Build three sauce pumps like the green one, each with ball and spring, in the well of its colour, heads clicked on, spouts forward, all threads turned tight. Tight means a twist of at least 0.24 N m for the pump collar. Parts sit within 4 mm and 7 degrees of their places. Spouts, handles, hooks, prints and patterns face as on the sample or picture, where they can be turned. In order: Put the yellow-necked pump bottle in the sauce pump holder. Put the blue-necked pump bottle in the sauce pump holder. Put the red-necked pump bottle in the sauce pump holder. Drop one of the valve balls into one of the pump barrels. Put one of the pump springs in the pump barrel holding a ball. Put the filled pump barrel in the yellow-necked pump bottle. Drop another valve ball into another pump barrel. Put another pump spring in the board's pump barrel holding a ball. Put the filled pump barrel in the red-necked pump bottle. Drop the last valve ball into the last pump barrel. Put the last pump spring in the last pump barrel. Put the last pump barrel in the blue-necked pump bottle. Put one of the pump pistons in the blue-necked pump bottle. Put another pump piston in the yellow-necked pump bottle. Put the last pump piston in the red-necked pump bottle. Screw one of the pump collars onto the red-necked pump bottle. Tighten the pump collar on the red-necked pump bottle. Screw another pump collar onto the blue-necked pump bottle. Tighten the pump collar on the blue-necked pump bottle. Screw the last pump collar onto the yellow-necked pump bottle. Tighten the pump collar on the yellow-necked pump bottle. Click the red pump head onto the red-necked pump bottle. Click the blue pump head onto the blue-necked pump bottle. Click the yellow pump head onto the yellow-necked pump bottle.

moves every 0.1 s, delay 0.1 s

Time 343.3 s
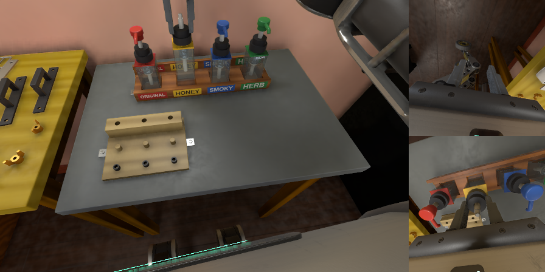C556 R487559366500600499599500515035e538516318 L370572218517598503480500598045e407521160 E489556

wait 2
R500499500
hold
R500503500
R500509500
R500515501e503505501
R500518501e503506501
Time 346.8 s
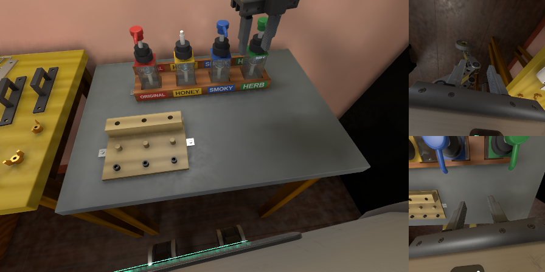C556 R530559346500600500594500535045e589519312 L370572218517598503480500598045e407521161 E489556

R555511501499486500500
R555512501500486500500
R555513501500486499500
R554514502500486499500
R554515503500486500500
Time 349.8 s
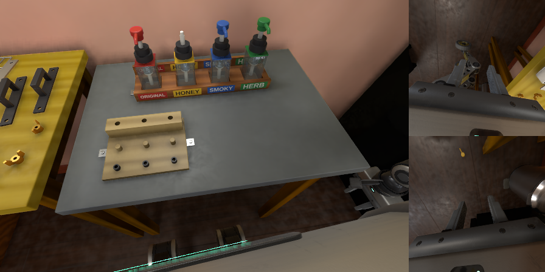C556 R622661288500600499478501598045e626537267 L370572218517598504480500598045e407521161 E489556

R490543472501492500500
R484543471499492500500
R478541476500493500500
R473540479500494500500
R471540479500494499500
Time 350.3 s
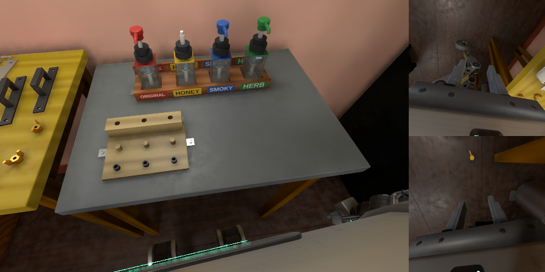C556 R614682276500600500466500594045e621553270 L370572218517598503480500598045e407521161 E489556

R468540483500494499500
R467540484500495500500
R469535489500496500500
R474529491500497500500
R482520495501497500500
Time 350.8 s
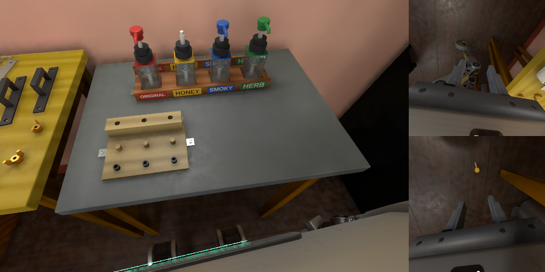C556 R596703267500600500457500590045e607577263 L370572218517598503480500598045e407521161 E489556

R488512496
R494506499
hold
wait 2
R500501500 L500501500
R500504500e499504501 L500505500e500505500
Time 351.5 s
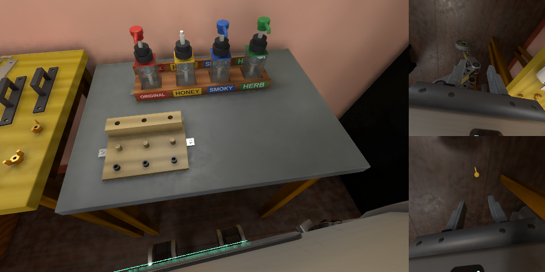C556 R593707266500600500456500590045e604581262 L370572218517598503480500598045e407521161 E489556

R500509500e500509501 L500509500e500510500
R500513500e501513500 L500512500e500514500
R500516500e501516500 L500515500e500516500
R500518500e501519500 L500519500e500520500
R500522501e499522500 L500523500e500522500
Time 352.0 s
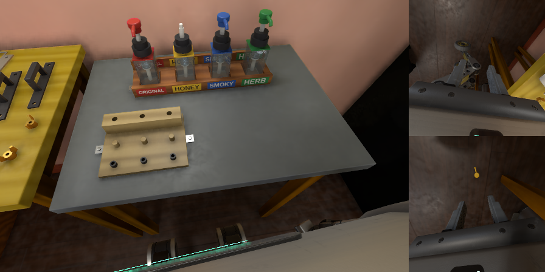C556 R593707266500600500455500590045e604581262 L370572218517598503480500598045e407521161 E489556

R500526500e496525500 L500526500e500522500
R500527500e494527501 L500527500e500522500
R500524500e497523501 L500524500e500521500
R501520500e500521500 L500520500e500521500
R500520500e500520500 L500519500e500520500
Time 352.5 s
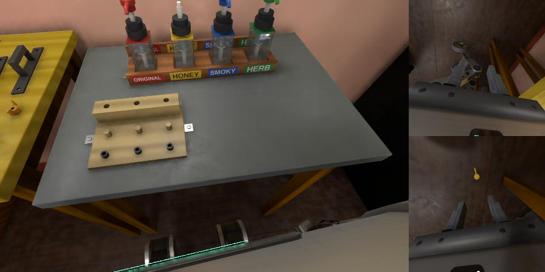C556 R593709266500600500456500590045e602582262 L370574218517598503480500598045e407522161 E489556

R500519500e501519500 L500519500e500520500
R499520501e501520500 L500520500e500520500
R500521500e500521500 L500521500e500521500
R500521500e500521500 L500521500e500521500
R500521500e500521500 L500521500e500521500
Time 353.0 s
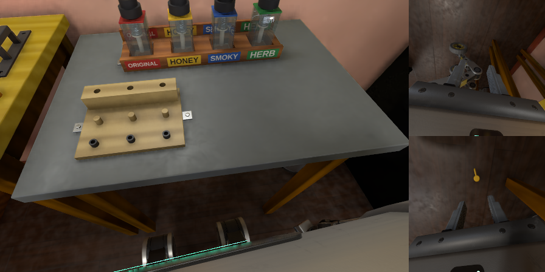C556 R593709266500600500456500590045e602582262 L370574218517598503480500598045e407522160 E489556

R500521500e501521500 L500521500e500521500
R500522500e500522500 L500522499e500522500
R500521500e501521500 L500521500e500522500
R500521500e500521500 L500521500e500522500
R501521500e500521500 L500521500e500521500
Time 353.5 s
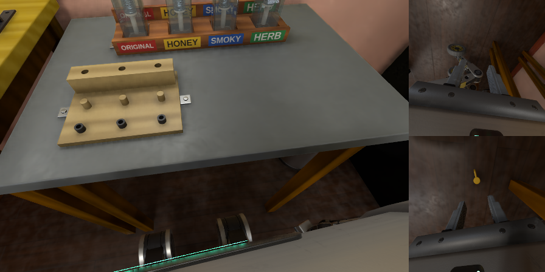C556 R593709266500600500456500590045e602582262 L370574218517598503480500598045e407522160 E489556

R500520500e501520500 L500520500e500521500
R500521500e500521500 L500521500e500521500
R500520500e500521500 L500520500e500521500
R500519500e501520500 L500519500e500520500
R500520500e500520500 L500520500e500520500
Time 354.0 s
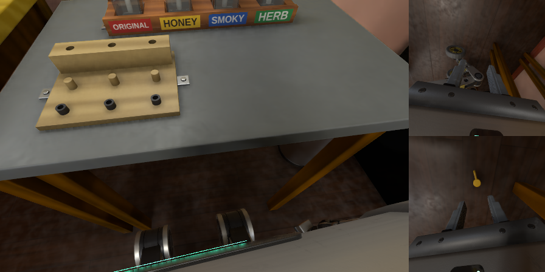C556 R593709266500600500455500590045e602583262 L370574218517598503480500598045e407523160 E489556

R501522500e499521500 L500522500e500520500
R500521500e499522500 L500522500e500521500
R499519500e501519500 L500519500e500520500
R500520500e500520500 L500519500e500520500
R500520500e501520500 L500519500e500520500
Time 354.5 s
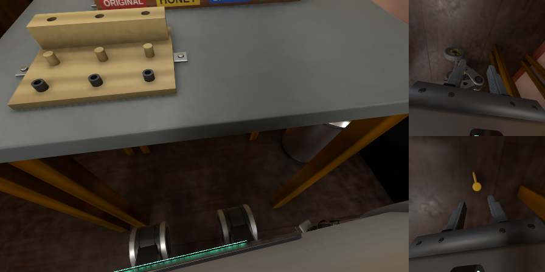C556 R593709266500600500455500590045e602583262 L370574218517598503480500598045e407523160 E489556

R500521500e500521500 L500521500e500521500
R500520500e501520500 L500521500e500521500
R500521500e500521500 L500521500e500521500
R500521500e500521500 L500521500e500521500
R500520500e501520500 L500520500e500520500
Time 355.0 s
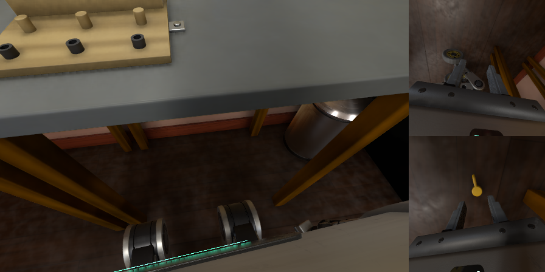C556 R593708266500600500455500590045e602582262 L370574218517598503480500598045e407522160 E489556

R500517500e504517499 L500517500e500520500
R501513500e506514499 L500513500e500518500
R501509500e504509499 L500509500e500512500
R500505500e501505500 L500505500e500505500
Re499502500
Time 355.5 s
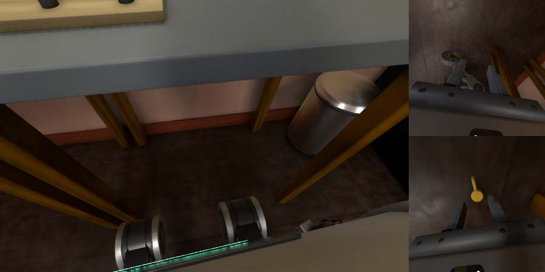C556 R593707266500600500456500590045e604581262 L370572218517598504480500598045e407522160 E489556

hold
hold
hold
R500509500499500500493
R501518501
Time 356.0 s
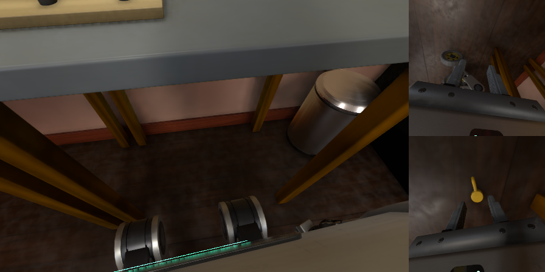C556 R593708266500600500456500590038e603582262 L370572218517598503480500598045e407521161 E489556

R500523501
R501522499500500499500
R500518500
R500511502
R500505502
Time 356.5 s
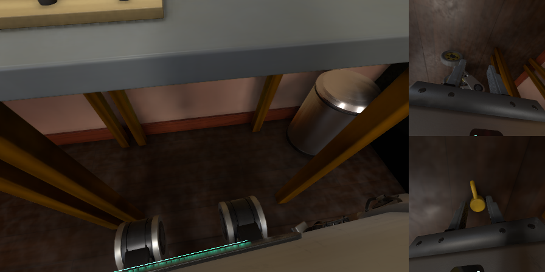C556 R593718266500600499456501590038e590590264 L370572218517598503480500598045e407521160 E489556

hold
hold
R500500500
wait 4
R500500499
hold
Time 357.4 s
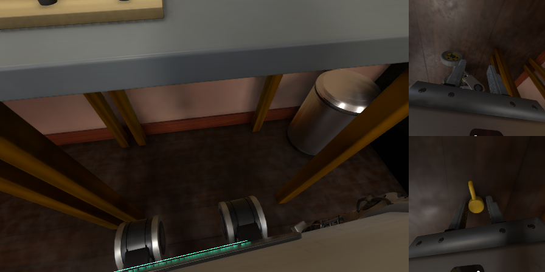C556 R593718267500600499456501590038e587591265 L370572218517598503480500598045e407521160 E489556

hold
hold
R500500500500500500462
hold
hold
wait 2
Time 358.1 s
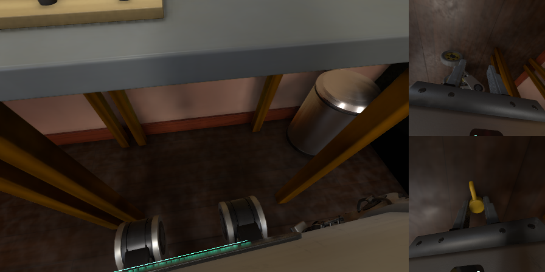C556 R593718266500600499456501590026e587591265 L370572218517598503480500598045e407521160 E489556

hold
L500499500
R500497500e500497498 L500497500e500497500
R500493500e500493498 L500493500e500493500
R501488499e500488498 L500489500e500489500
R500485500e500485499 L500485500e500485500
R500482500e500482499 L500482500e500481500
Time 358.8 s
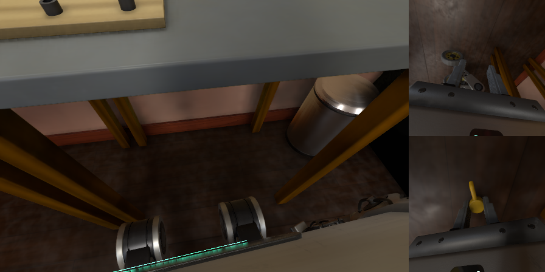C556 R593718266500600499456501590026e588590264 L370572218517598503480500598045e407521160 E489556

R500478500e504478499 L500479500e500479500
R500475500e509474500 L500475500e500478500
R500475500e511474498 L500475500e500479500
R500478500e505478497 L500478500e500480500
R500479499e502479498 L500479500e500480500
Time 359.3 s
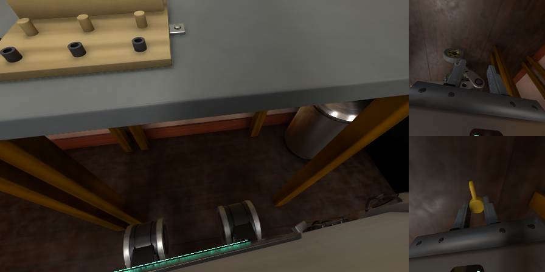C556 R593717267501600500456501590026e591590264 L370570218517598503480500598045e407521161 E489556

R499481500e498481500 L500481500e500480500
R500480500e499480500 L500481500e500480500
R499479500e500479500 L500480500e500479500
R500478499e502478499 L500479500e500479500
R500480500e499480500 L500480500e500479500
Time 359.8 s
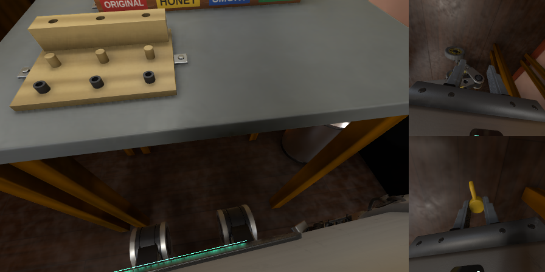C556 R593717266500600499456501590026e591590264 L370571218517598503480500598045e407521161 E489556

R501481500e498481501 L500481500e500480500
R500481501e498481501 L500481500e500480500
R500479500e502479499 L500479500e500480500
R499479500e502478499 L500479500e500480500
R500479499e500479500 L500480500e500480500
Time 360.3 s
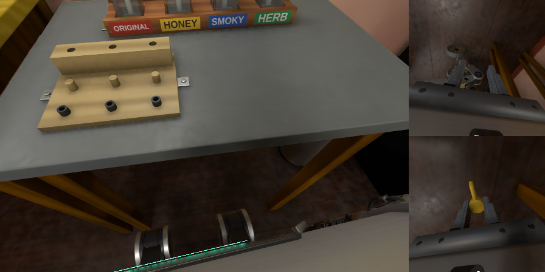C556 R593717266500600499456501590026e591590264 L370570218517598503480500598045e407521161 E489556

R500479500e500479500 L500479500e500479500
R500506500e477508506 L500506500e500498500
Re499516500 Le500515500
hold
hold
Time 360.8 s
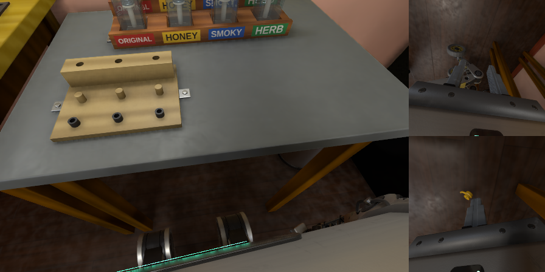C556 R593717266500600499456501590000e591590264 L370571218517598504480500598045e407521161 E489556

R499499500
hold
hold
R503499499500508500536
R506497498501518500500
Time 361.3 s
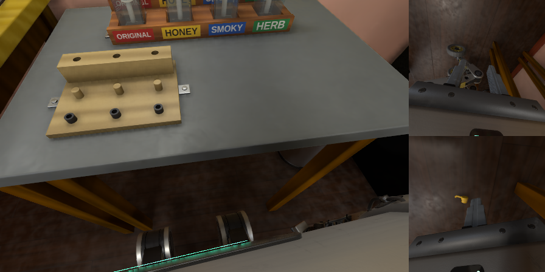C556 R593717266500600499456501590000e591590264 L370571218517598503480500598045e407521161 E489556

R510495496502529501500
R513494495502537501500
R515493495503541500500
R514493494503543499500
R516493494503543499500
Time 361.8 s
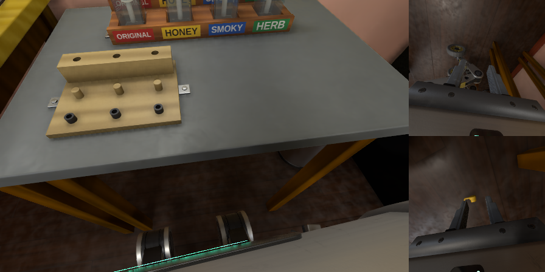C556 R599714264501600503517497598036e599587253 L370571218517598503480500598045e407521161 E489556

R515494495503543499500
R516493495502543499500
R516493495502543498500
R516493495502542498500
R514494494501540498500
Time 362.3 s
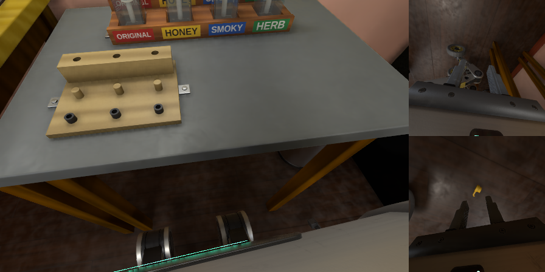C556 R607711261506600505578493562036e601585243 L370571218517598503480500598045e407521161 E489556

R512495495501534498500
R510496496501527498500
R507497497500519499500
R503498498500511499500
R501499499500505499500
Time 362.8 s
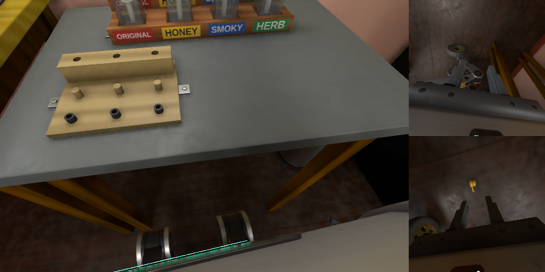C556 R613708259511599501599489510036e601585236 L370571218517598503480500598045e407521161 E489556

hold
hold
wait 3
R500500501
hold
hold
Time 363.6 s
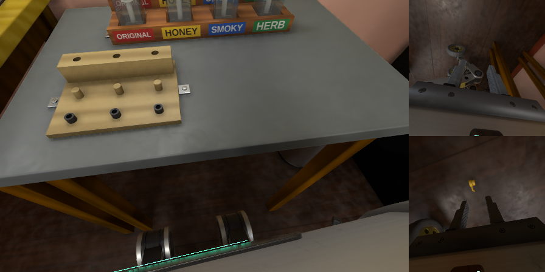C556 R613708259512599501599488505036e601585236 L370571218517598503480500598045e407521161 E489556

hold
R500502500 L500501500
R500506500e501506499 L500506500e500506500
R500513500e502513498 L500513500e500514500
R501519500e502519499 L500519500e500520500
R501523500e499523502 L500523500e500522500
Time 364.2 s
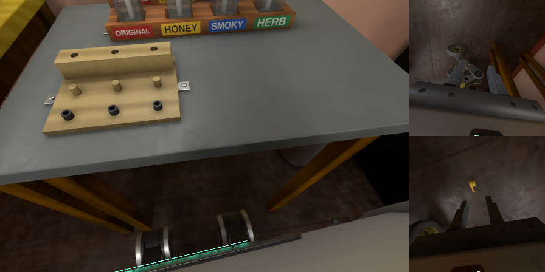C556 R613708259512599501599488505036e601585236 L370571218517598503480500598045e407521161 E489556

R500528500e494527505 L500528500e500523500
R499526500e496525503 L500525500e500522500
R500523500e498523501 L500523500e500522500
R500520500e501520499 L500520500e500521500
R500521501e500521500 L500521500e500521500
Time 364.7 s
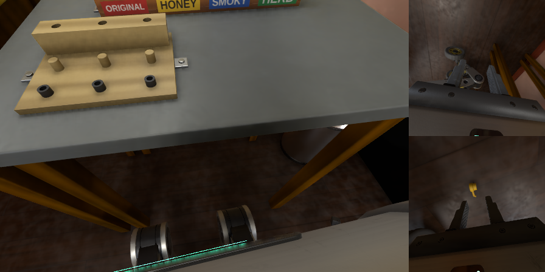C556 R613709258512599501599488505036e599586237 L370572218517598503480500598045e407521160 E489556

R500521500e500521500 L500521500e500521500
R500521500e500521500 L500521500e500521500
R500520500e501520499 L500519500e500521500
R500520500e501520499 L500519500e500521500
R500520500e501520500 L500520500e500521500
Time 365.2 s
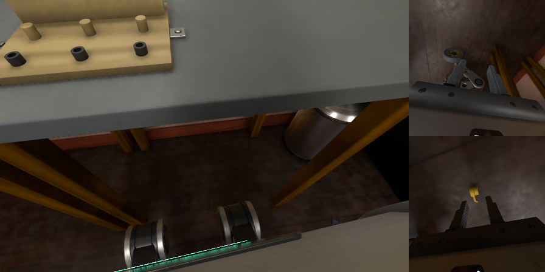C556 R613709259512599501599488505036e599586237 L370572218517598503480500598045e407521160 E489556

R500520500e500520500 L500521500e500521500
R500519500e501519499 L500519500e500520500
R500515500e505516495 L500514500e500519500
R500508500e505509495 L500508500e500512500
Re503503498
